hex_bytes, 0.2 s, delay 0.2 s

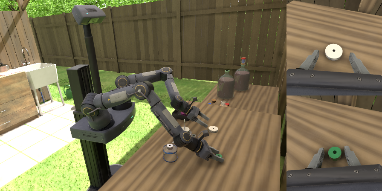R 331 694 814, 84 54 2, 3 0 -100, 52. L 348 655 1089, 77 54 -33, -39 0 -92, 78. Base. Camera 1560, -3 37 93, 100 8 0

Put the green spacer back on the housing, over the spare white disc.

800800800800800800BCE8008008008008008004AE800800800
